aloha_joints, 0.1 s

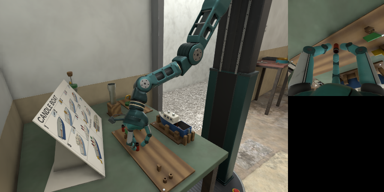R joints 6 25 50 32 -45 127, 560 -7 42, 1 0 -100, -87 -50 -1, 29, tips 0 -23 152, 19 11 153, -20 12 153. Torso joints 836. Base. Camera 811 435 460, -52 -77 -38, -82 57 -3
[0.101, 0.437, 0.864, 0.563, -0.780, 2.221, 0.20, 0.000, -0.023, 0.152, 0.019, 0.011, 0.153, -0.020, 0.012, 0.153, 0.836, 0.000, 0.000, 0.000]

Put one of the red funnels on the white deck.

[0.101, 0.436, 0.866, 0.563, -0.781, 2.221, 0.13, 0.000, -0.018, 0.152, 0.014, 0.008, 0.153, -0.015, 0.009, 0.153, 0.836, 0.000, 0.000, 0.000]
